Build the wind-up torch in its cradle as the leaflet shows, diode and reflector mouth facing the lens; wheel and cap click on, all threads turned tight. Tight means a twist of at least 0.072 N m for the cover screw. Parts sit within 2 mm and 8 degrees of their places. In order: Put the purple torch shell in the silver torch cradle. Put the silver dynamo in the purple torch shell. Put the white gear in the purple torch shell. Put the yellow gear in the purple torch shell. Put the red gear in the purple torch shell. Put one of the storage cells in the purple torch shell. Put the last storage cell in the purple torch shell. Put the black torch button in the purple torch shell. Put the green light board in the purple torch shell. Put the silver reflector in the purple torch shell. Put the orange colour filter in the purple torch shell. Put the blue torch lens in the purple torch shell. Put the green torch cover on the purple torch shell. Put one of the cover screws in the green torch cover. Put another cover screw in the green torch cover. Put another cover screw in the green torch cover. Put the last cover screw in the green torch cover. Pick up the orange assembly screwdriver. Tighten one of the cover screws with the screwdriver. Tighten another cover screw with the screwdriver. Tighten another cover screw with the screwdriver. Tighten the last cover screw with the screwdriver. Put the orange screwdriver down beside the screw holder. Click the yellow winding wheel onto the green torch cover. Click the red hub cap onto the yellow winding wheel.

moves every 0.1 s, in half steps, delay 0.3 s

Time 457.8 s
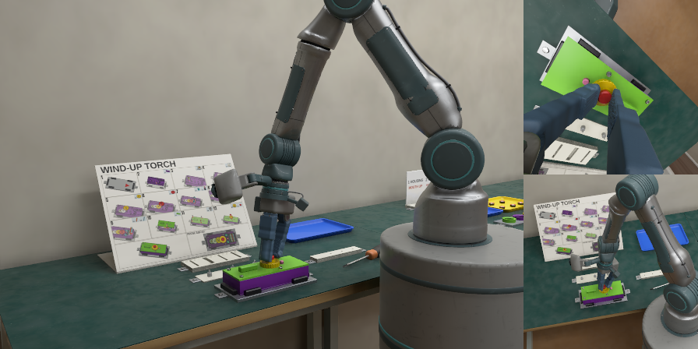C508 R502593547486598483440478423019e551445545

R502498500500500500513
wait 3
R502498500
R501498498
R501482498
R502454500
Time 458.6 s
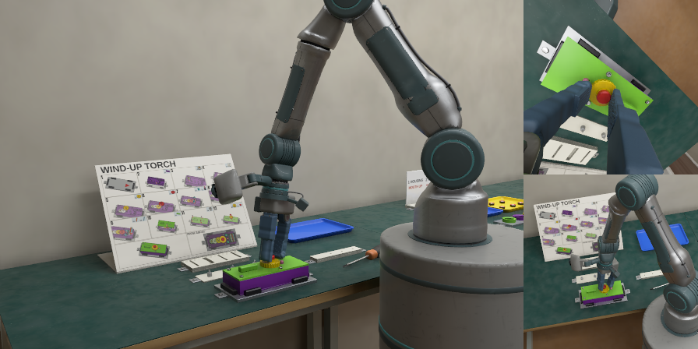C508 R502593547486598483440478423032e551445545

R502430500
R502418500
R502420500
R502424500
R502444500
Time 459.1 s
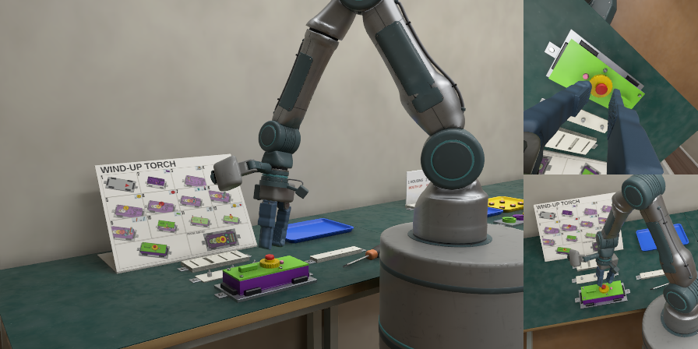C508 R502584546486598483440478423032e557441543

R502470500
hold
hold
hold
hold
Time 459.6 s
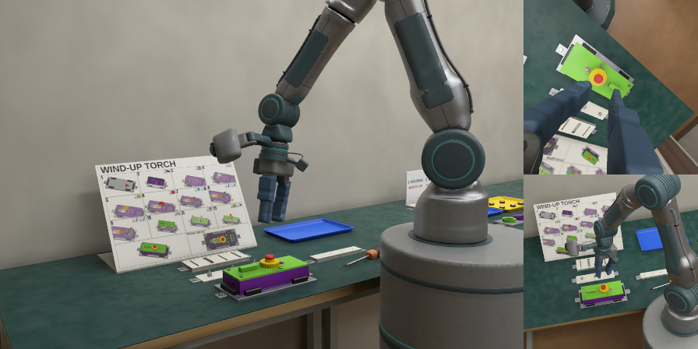C508 R502571546486598483440478423032e570435539

hold
hold
R504498499
hold
hold
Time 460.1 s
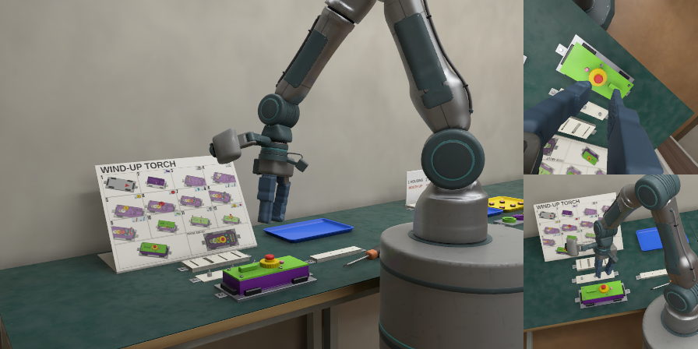C508 R502571546486598483440478423032e569436539

R502498500
hold
hold
hold
hold
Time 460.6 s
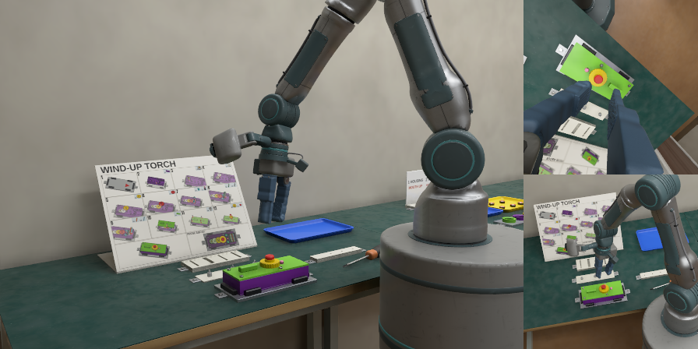C508 R502571546486598483440478423032e569436539

done
